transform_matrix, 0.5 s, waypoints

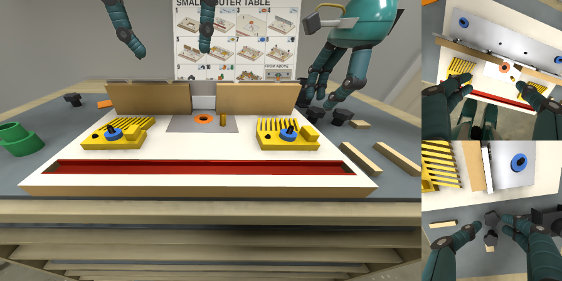R 471 -231 71, 0 0 -100, 100 -9 0, 34, tips 0 -26 145, 12 25 146, -12 25 147. L 436 59 165, 1 -2 -100, 27 -96 2, 77, tips 0 52 146, 12 -43 147, -12 -41 147. Base. Head 0 38. Camera 189 0 179, 79 0 -62, 0 -100 0
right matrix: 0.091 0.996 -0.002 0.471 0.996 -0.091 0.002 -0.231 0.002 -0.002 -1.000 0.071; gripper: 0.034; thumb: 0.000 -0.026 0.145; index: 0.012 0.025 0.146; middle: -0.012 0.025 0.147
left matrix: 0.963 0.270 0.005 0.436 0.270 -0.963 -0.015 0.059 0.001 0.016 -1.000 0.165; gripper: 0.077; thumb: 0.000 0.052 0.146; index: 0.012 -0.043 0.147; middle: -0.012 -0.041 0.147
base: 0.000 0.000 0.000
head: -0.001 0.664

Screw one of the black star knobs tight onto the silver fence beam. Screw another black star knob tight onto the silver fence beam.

right matrix: 0.091 0.996 -0.001 0.472 0.996 -0.091 0.002 -0.231 0.002 -0.001 -1.000 0.072; middle: -0.012 0.026 0.146
left matrix: 0.212 0.977 0.010 0.477 0.977 -0.212 -0.008 0.162 -0.006 0.012 -1.000 0.161; gripper: 0.046; thumb: 0.000 0.033 0.146; index: 0.012 -0.027 0.147; middle: -0.012 -0.026 0.147
